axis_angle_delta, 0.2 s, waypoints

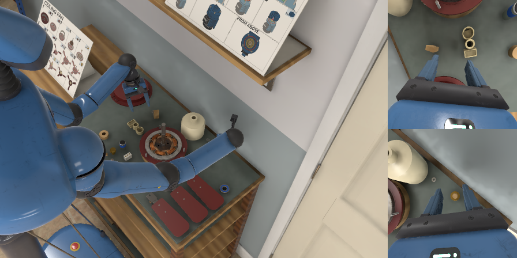R 742 -144 888, 36 43 -83, 77 -64 0, 49. L 580 236 896, 3 -27 -96, -92 36 -13, 65. Base. Camera -131 -797 2284, 45 44 -78, 75 -66 6

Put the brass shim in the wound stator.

right position: 0.0 0.0 -2.0; rotation: 0.61 0.28 0.74 0.5
left position: 0.0 0.0 -1.8; rotation: 0.67 0.57 -0.47 0.2
base: 0.0 0.0 0.0
